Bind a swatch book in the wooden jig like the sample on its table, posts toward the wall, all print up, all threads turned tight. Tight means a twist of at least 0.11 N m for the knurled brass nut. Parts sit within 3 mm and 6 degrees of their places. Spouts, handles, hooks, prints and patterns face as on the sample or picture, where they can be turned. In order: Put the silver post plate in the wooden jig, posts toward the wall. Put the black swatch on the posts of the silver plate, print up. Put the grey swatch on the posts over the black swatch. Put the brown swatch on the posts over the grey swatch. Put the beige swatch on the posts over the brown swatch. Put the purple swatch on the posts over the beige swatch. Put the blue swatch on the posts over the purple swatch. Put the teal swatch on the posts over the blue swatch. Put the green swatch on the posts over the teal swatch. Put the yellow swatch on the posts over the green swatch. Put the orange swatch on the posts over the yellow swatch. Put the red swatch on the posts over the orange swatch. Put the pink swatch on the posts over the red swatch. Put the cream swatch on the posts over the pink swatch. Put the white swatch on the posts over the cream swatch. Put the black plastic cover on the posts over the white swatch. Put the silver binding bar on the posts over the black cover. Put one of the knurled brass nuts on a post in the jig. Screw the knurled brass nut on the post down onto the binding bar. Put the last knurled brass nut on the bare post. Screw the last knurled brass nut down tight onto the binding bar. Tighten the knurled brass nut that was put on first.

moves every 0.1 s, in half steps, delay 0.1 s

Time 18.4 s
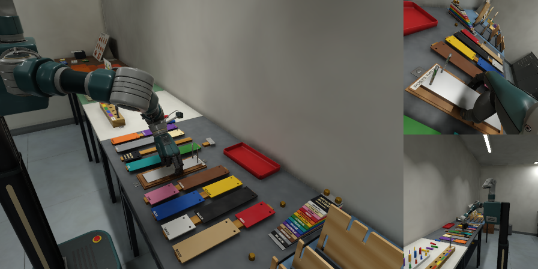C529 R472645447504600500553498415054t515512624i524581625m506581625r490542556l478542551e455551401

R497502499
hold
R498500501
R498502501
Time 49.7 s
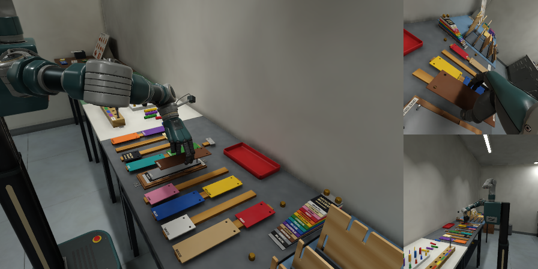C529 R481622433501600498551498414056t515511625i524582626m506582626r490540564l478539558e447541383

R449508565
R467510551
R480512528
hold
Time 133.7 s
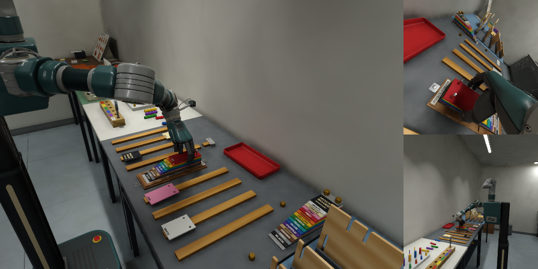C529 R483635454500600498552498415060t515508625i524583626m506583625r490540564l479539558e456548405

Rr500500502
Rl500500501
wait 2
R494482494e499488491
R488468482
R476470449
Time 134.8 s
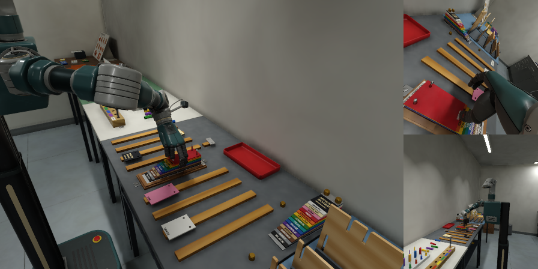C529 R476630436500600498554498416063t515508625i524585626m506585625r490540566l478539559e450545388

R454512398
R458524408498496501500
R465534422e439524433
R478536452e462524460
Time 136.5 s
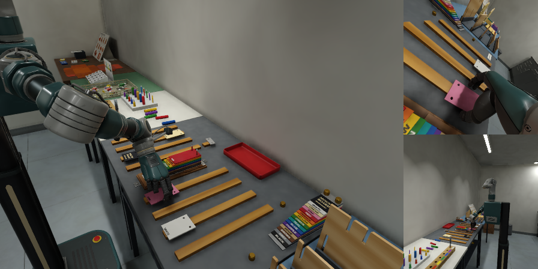C529 R465644412500600498557498418063t515508625i524585626m506585625r490540566l478539559e435552366

hold
Rt500502500i500498500m500497500
Rt500504500i500495500m500495500
Rt500504500m500495500
Rt500504500i500496500m500496500
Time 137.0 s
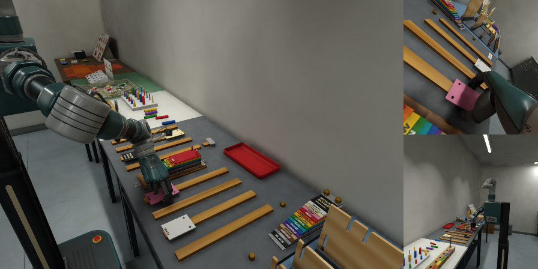C529 R465645412501600498557498418059t515509625i524583626m506583625r490540566l478539559e436553366

Rt500501500i500499500m500499500
Rt500502500r500500499l501500499
Rr500500498
hold
Rl500500499
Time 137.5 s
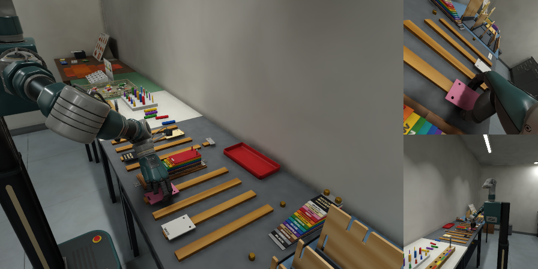C529 R465645412501600498557498418056t515510625i524581626m506581625r490540565l479539558e436553366

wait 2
R498484501
R498464501
R498438504
R501420512500502500500
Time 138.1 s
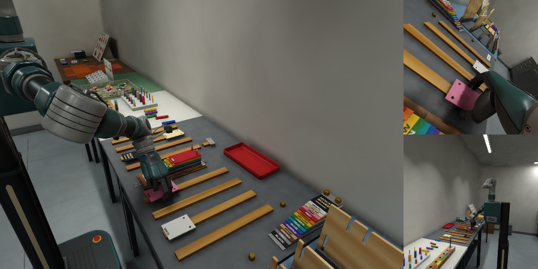C529 R465642412500600498557498418056t515510625i524581626m506581625r490540564l479539558e435552365

R508418531500504500500
R516426554500504500500
R526446579500504500500
R530466593500506500500
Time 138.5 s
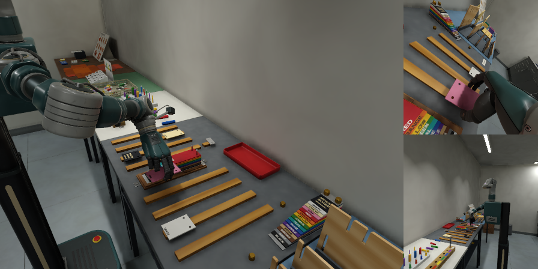C529 R468625419501600498555498417056t515510625i524581626m506581625r490540564l479539558e435549365

R533484601500506500500e568488592
R533492601500504500500e560490597
R530498596500502500500e550496594
R526502586500502500500e538502583
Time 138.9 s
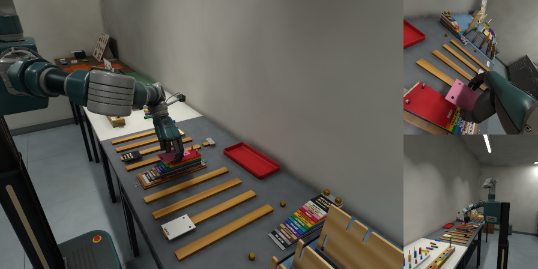C529 R475622439500600498552498415056t515510625i524581626m506581625r490540564l479539558e448547383

R519506564e526504562
R513510542
R505508518
R499504506
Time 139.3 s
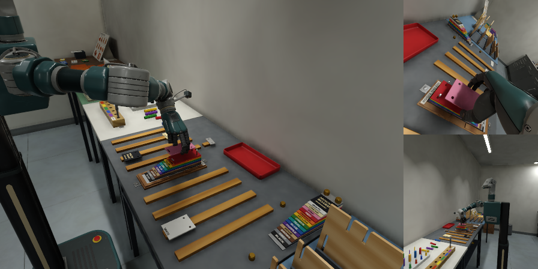C529 R479624451500600498552498414056t515510625i524581626m506581625r490540564l479539558e454547397

hold
R498500501
R498500501
hold
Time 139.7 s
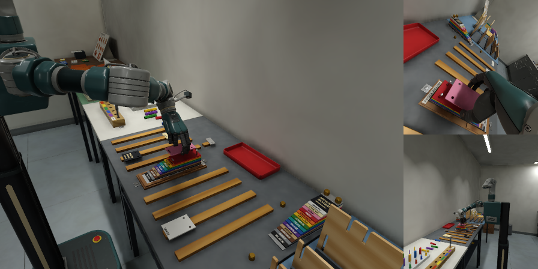C529 R479625451500600498552498414056t515510625i524581626m506581625r490540564l479539558e454548398

hold
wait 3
R507502507
R519504514
R521506517
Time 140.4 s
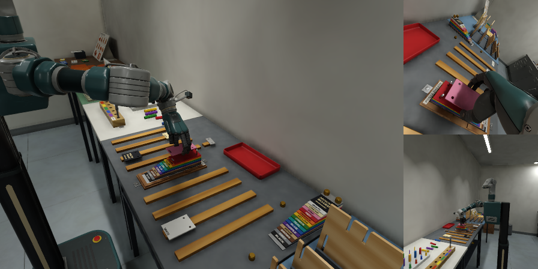C529 R481625452500600498552498414056t515510625i524581626m506581625r490540564l479539558e454548398

R516506513
R507506507
R501506502
R497508499
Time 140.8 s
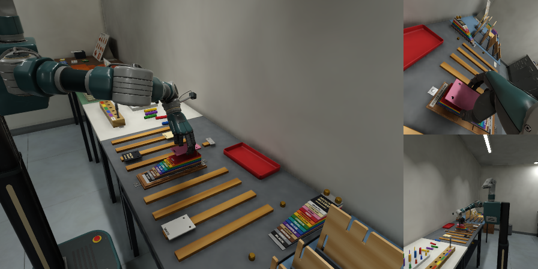C529 R484626454500600498552498414056t515510625i524581626m506581625r490540564l479539558e455549402

R497510499
R497516502
R497522502
R497524499
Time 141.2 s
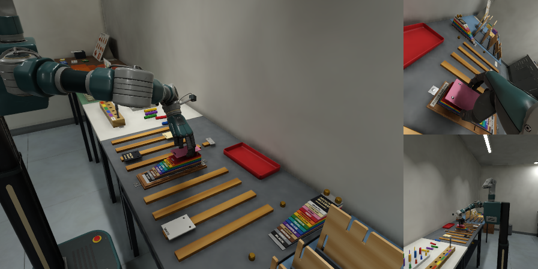C529 R484629454500600498552498414056t515510625i524581626m506581625r490540564l479539558e455550402

R497522499t500501500
R497514499
Rt500499500i500501500m500501500
Rt500498500i500502500m500502500
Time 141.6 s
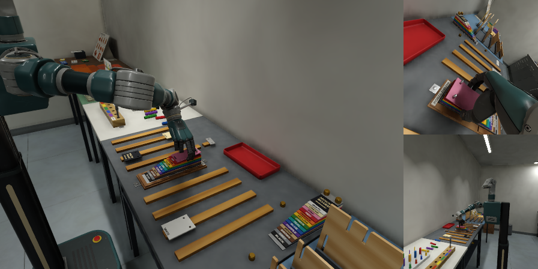C529 R484633454500600498552498414056t515510625i524581626m506581625r490540564l479539558e455552403

Rt500498500i500503500m500503500
Rt500498500i500503500m500503500
Rt500499500i500503500m500503500r500500501l500500501
Rt500501500
Rt500501500r500500502
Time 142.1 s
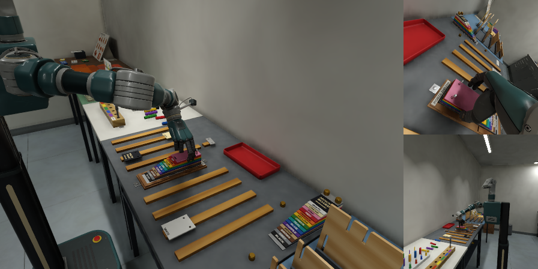C529 R484633454500600498552498414062t515508625i524585626m506585625r490540565l479539558e455552403

Rl500500501
hold
R497496502
R497482502
R494466509
R487460535
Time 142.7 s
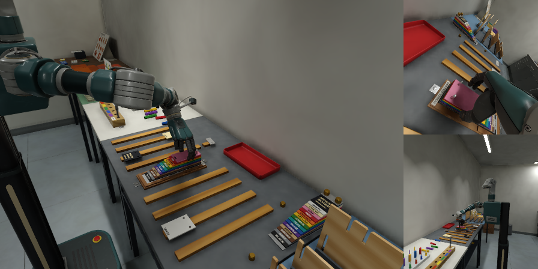C529 R484631454500600498552498414062t515508625i524586626m506586625r490540566l478539559e455552403

R478466568
R472478595
R469492605e511498593
R467498606e507486605
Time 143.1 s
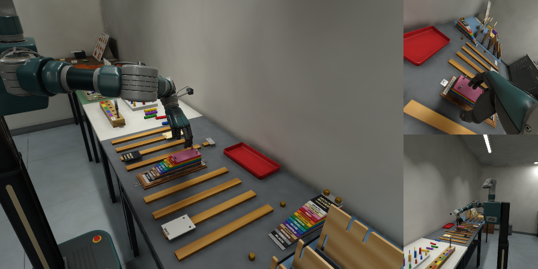C529 R480626469500600498552498415062t515508625i524586626m506586625r490540566l478539559e457550412

R466498604e500488608
R466500604e493488605
R467502603e487492604
R469504602e479500603
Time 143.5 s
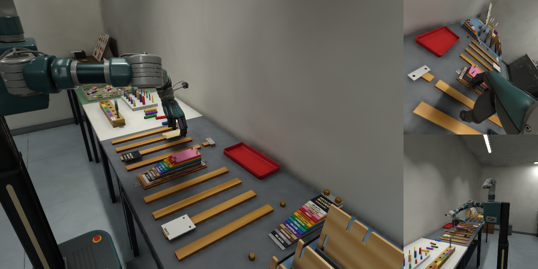C529 R474626487500600498552498414062t515508625i524586626m506586625r490540566l478539559e457548434

R468510600
R469518595
R472526588
R475540574
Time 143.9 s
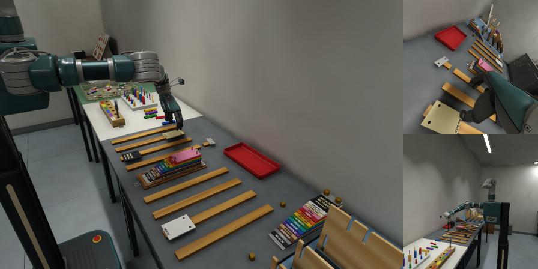C529 R468629510500600497552498414062t515508625i524586626m506586625r490540566l478539559e452550454

R480548556
R489544531502500499500
R495532511
hold
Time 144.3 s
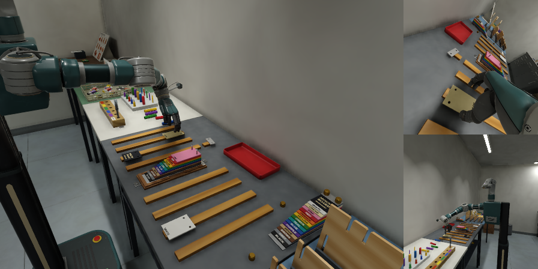C529 R465637520500600498552498414062t515508625i524586626m506586625r490540566l478539559e446557467

R497504499
hold
hold
hold
R496514501
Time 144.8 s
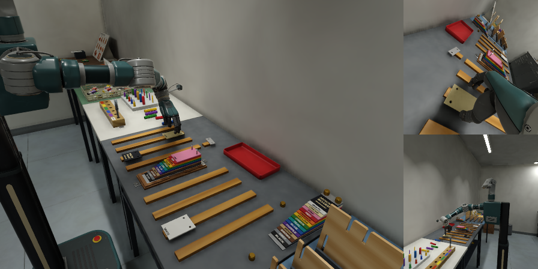C529 R465639520500600498552498414062t515508625i524586626m506586625r490540566l478539559e445558467

R495528503500498500500
R495534503
R497526502
R499514498
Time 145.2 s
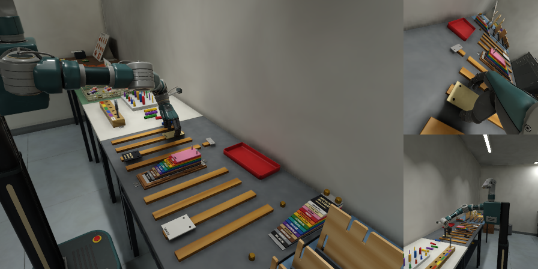C529 R465644520500600498552498415062t515508625i524586626m506586625r490540566l478539559e444561468

hold
hold
Rt500502500i500498500m500497500
Rt500504500i500496500m500495500
Rt500504500i500496500m500495500
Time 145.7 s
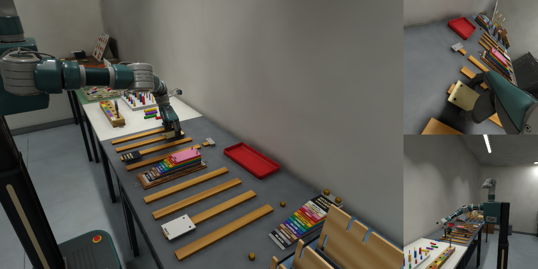C529 R465645520500600498552498415062t515509625i524585626m506585625r490540566l478539559e444562468

Rt500504500i500495500m500496500
Rt500501500i500499500m500499500
Ri500501500r500501499l501500499
Rr500501498
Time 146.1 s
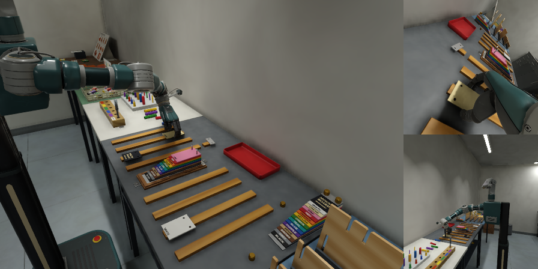C529 R465645520500600498552498415056t515510625i524581626m506581626r490540566l478539559e444562468

Rt500503500i500499500l500500498
Ri500499500r500500498
Rl500500499
hold
R497496499
R496482501
R497462499
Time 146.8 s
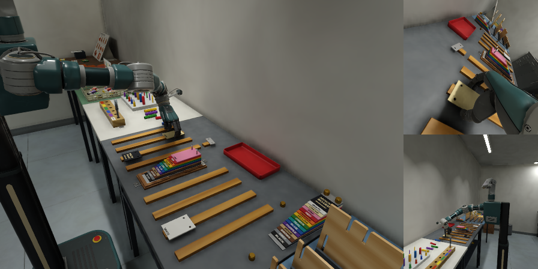C529 R465645520500600498552498415056t515511625i524582626m506582626r490541563l479539557e444562468

R498436494
R502420482
R507422457
R513436429
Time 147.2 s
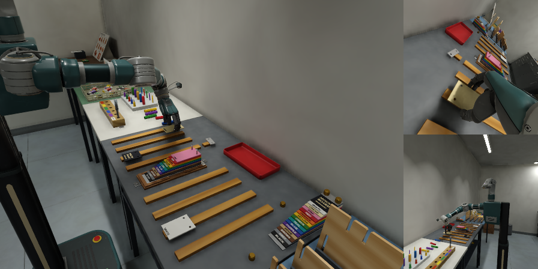C529 R465634519501600498552498415056t515511625i524582626m506582626r490541563l479539557e447555465

R519454409
R522468399
R521482395e524450412
R520490393
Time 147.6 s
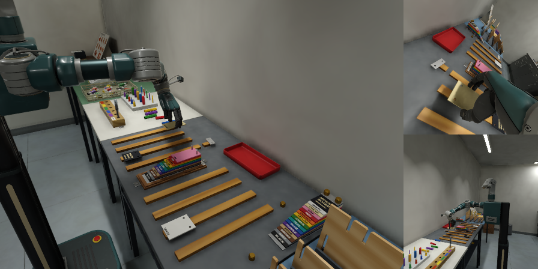C529 R469624502501600499553499415056t515511625i524582626m506582626r490541563l479539557e455546448

R520494393
R522498392
R524498391
R524498391
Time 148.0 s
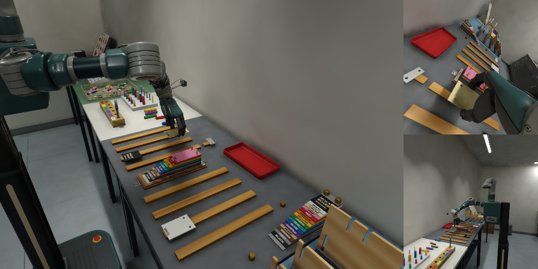C529 R473622483500600499552499415056t515511625i524582626m506582626r490541563l479539557e458540428

R523500396
R519502406499502498500
R513508429
R507512452
